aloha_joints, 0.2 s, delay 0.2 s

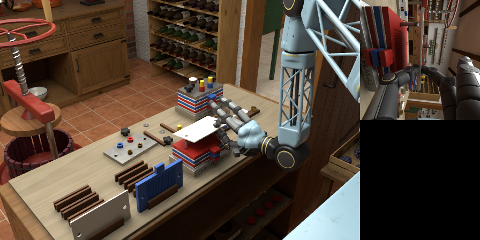R joints 33 68 -2 122 -39 -93 -4, 702 -226 151, 99 10 -8, 9 -1 100, 0, tips 0 -12 174, 30 103 174, 0 8 177, -30 95 176. Torso joints 686. Base. Camera -8 564 810, 65 -56 -51, -66 -75 -1
[0.570, 1.180, -0.033, 2.123, -0.686, -1.631, -0.061, 0.00, 0.000, -0.012, 0.174, 0.030, 0.103, 0.174, 0.000, 0.008, 0.177, -0.030, 0.095, 0.176, 0.686, 0.000, 0.000, 0.000]

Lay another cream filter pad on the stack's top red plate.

[0.570, 1.195, -0.032, 2.112, -0.684, -1.633, -0.064, 0.00, 0.000, 0.009, 0.164, 0.030, 0.108, 0.170, 0.000, -0.023, 0.158, -0.030, 0.095, 0.176, 0.686, 0.000, 0.000, 0.000]
